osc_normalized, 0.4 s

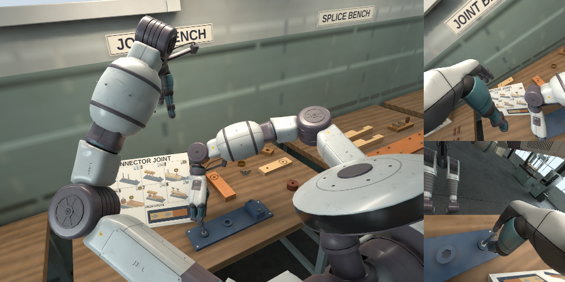R 632 130 960, -4 2 -100, -78 63 5, 16, tips 22 32 153, 23 83 155, 9 54 92. L 719 182 1407, 0 0 -100, -100 0 0, 119, tips 21 14 152, 30 -130 154, 6 -130 154. Base. Camera -76 387 1702, 80 -37 -48, -45 -89 -7

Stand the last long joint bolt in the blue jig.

[0.007, -0.004, 0.203, 0.013, 0.004, -0.013, 0.68, -0.002, -0.017, 0.000, -0.001, 0.015, 0.000, 0.000, 0.000, 0.000, 0.000, 0.000, 0.000, 0.000, 0.000, 0.000, -1.00, 0.000, 0.000, 0.000, 0.000, 0.000, 0.000, 0.000, 0.000, 0.000, 0.000, 0.000, 0.000]
